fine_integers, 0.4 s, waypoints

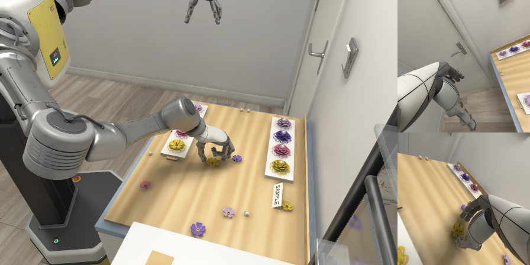R 640 -291 47, 0 0 -100, 100 8 0, 49, tips 13 18 134, 26 84 135, 7 83 135, -11 44 71. L 643 189 336, 0 0 -100, -100 0 0, 104, tips 9 10 133, 25 -112 135, 6 -113 135, -11 -113 131. Base. Camera 524 -952 702, 8 77 -64, 100 -9 1
63960,-29103,4729,21262,23122,92,4902,1330,1823,13373,2555,8351,13507,661,8338,13540,-1078,4355,7097,64295,18905,33572,22215,-22203,-43,10370,877,990,13310,2490,-11247,13484,649,-11255,13532,-1138,-11329,13127,0,0,0

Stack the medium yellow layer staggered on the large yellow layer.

63787,-29132,3501,21762,22642,82,4908,1358,1796,13375,2554,8367,13508,659,8344,13536,-1076,4355,7107,64259,18925,33593,22216,-22206,-34,10370,877,990,13309,2490,-11247,13484,649,-11254,13532,-1138,-11329,13127,3,8,2
